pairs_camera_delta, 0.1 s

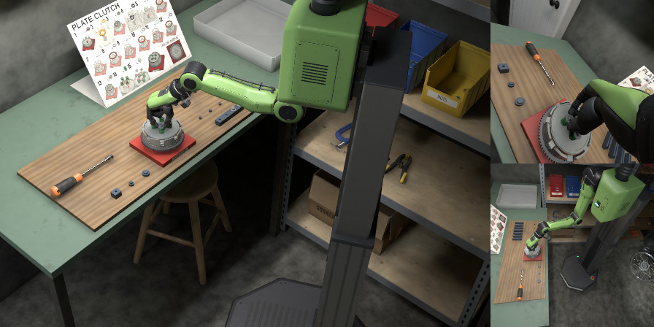R -256 -120 2068, -3 70 71, -98 -18 13, 4, tips 9 34 125, 18 61 125, 7 45 76, -10 41 68. Base. Camera 2317, 4 -73 -69

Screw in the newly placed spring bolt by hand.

position x=+0 y=+0 z=+0 rotation rx=+0.0 ry=+0.0 rz=+0.0 grip=-4 thumb thumb_x=+7 thumb_y=+5 thumb_z=-1 index index_x=-2 index_y=-4 index_z=-1 middle middle_x=+0 middle_y=+0 middle_z=-1 ring ring_x=+0 ring_y=+0 ring_z=+0 | base forward=+0 left=+0 turn_left=+0.0
